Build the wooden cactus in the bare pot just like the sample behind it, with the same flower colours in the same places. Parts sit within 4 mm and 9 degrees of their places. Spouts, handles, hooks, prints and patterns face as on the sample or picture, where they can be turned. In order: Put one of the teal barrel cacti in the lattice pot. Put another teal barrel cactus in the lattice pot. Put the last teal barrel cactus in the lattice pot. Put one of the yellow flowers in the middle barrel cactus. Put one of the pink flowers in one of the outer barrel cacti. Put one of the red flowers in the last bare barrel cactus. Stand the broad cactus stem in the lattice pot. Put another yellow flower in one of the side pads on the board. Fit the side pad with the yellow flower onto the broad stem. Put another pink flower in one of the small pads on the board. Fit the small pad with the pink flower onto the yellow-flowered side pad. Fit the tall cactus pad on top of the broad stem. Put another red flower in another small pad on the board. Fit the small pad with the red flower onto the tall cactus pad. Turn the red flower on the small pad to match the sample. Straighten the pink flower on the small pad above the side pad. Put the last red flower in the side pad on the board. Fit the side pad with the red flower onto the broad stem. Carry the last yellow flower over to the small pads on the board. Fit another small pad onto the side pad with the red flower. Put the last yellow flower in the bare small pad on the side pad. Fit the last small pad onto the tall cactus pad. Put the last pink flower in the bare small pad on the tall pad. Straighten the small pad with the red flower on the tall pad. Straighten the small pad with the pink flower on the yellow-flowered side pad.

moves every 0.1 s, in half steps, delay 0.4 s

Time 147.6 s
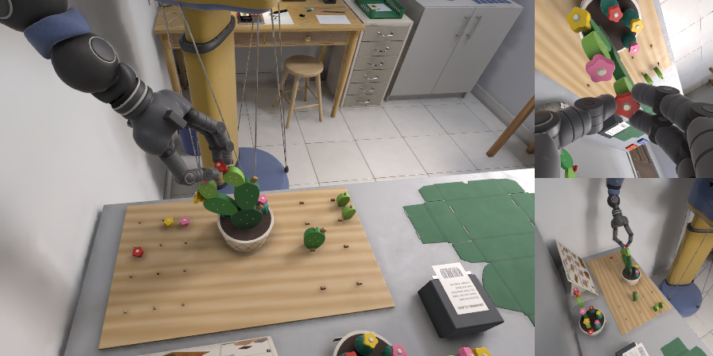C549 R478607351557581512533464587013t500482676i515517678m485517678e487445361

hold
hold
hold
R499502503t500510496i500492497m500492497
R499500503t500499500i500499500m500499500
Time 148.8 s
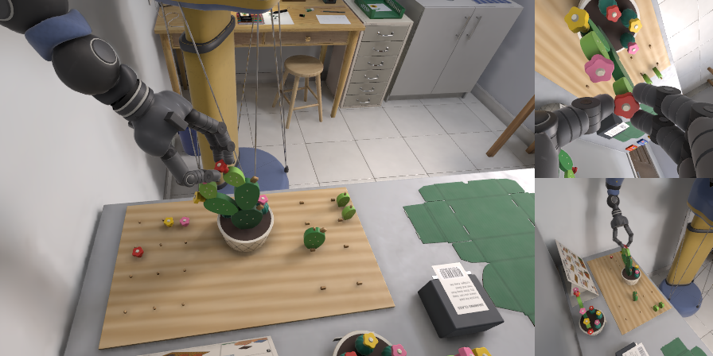C549 R479607351557581513533462587017t500479676i515518678m485518678e487445361

R485476503485480520500t500499500
R486480500484478523500i500501500
R481486496485478525500t500499501
R478488496485478525500
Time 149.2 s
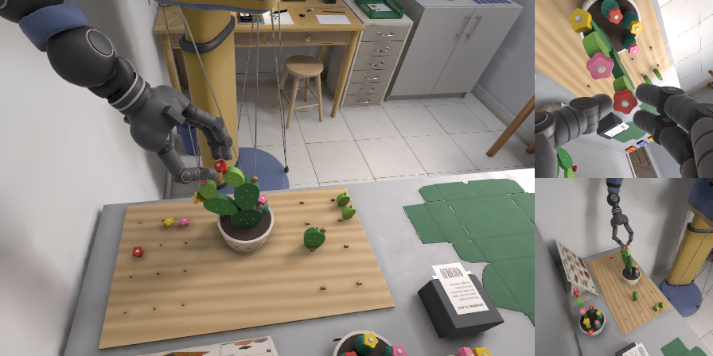C549 R477605351555583512532465588022t500477676i515521678m485521678e490443363

R478490496485476525500
R483496497487476526500
R487504499488478525500
R496514501491484518500
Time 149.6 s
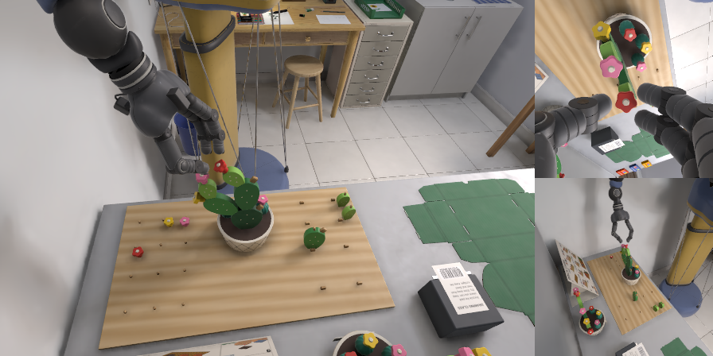C549 R473601350540591510523480595025t500476676i515523678m485523678e506438368

R499520503495490511500
R498514504499494506500
Re499506496
R498498504
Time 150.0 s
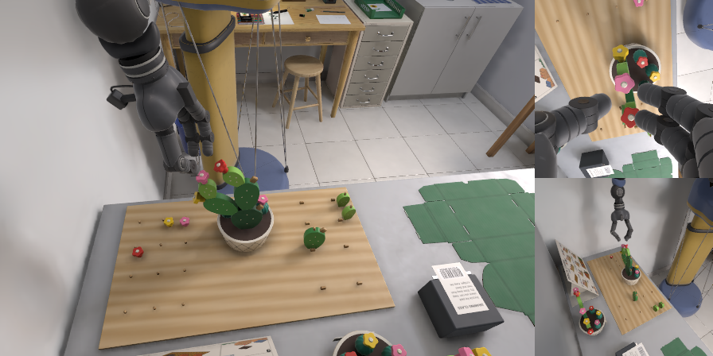C549 R469601349521598505509493599025t500476677i515523678m485523678e524439374

hold
R499500503
R501516502
R501534502502500499500
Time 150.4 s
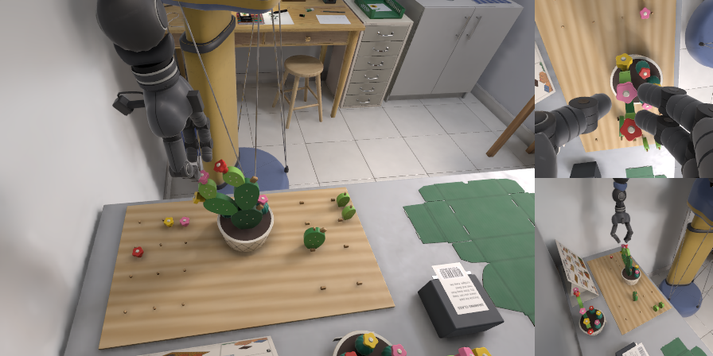C549 R469605349516599505504495600025t500476677i515523678m485523678e528441374

R501538502
R501530502502500499500
R501514504
hold
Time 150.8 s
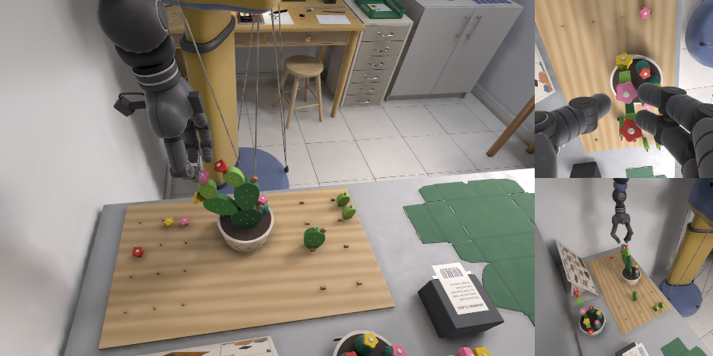C549 R469606349516599505504495600025t500476677i515523678m485523678e528442374

hold
hold
R499498503t500505500i500496500m500496500
Rt500506500i500495500m500495500
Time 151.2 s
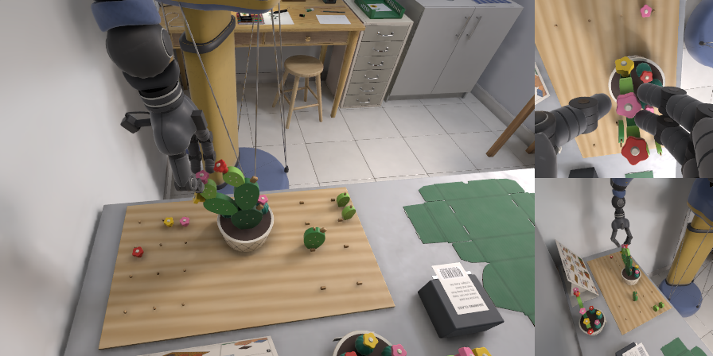C549 R470613349517598506504493600025t500476677i515523678m485523678e526447370

Rt500506500i500495500
Rt500506500i500495500m500495500
Rt500504498i500497499m500497499
Rt500512495i500491497m500491497
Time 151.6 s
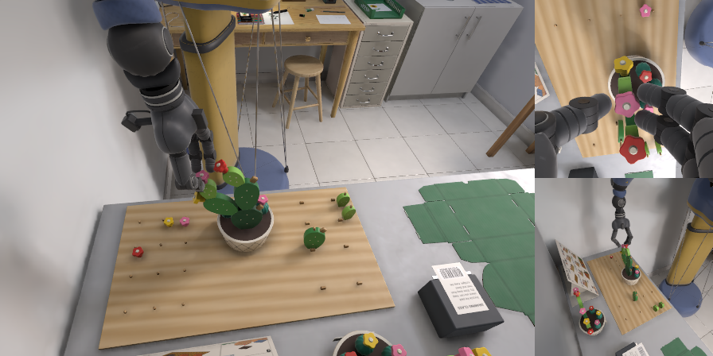C549 R470613349517598506504493600023t500477677i515522678m485522678e526447370

Rt500519491i500485494m500486494
Rt500521490i500484493m500484493
Rt500521490i500483493m500483493
hold
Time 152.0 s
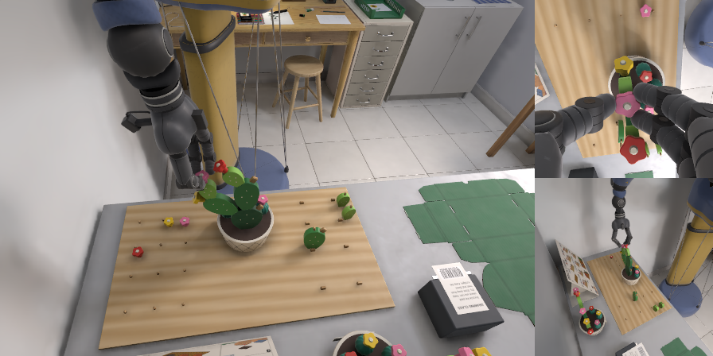C549 R470613349517598506504493600016t500481677i515519679m485519678e526447370

Rm500484494
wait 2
R499496503499486498500
R499496503501472497500
R499498503501470497500
R499498503501478497500
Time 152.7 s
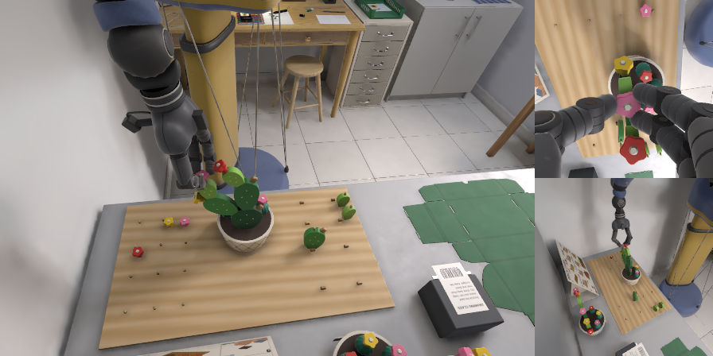C549 R470613349517598506504493600013t500483676i515518678m485518678e526447370

R499498503499488498500
R499500503
R501504502500498500500
R502508503
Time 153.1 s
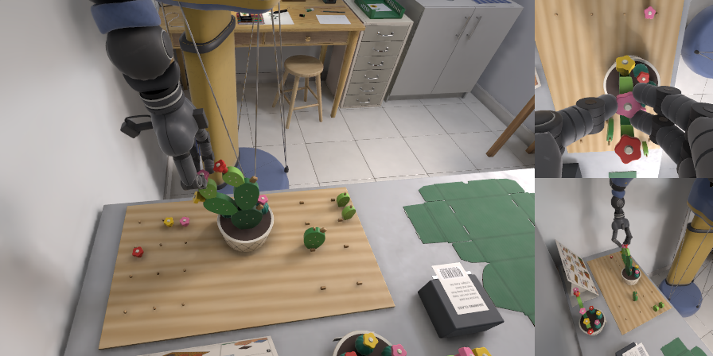C549 R470613349517598509488493599013t500483676i515518678m485518678e527448370

hold
hold
hold
R502504503t500510496i500491497m500491497
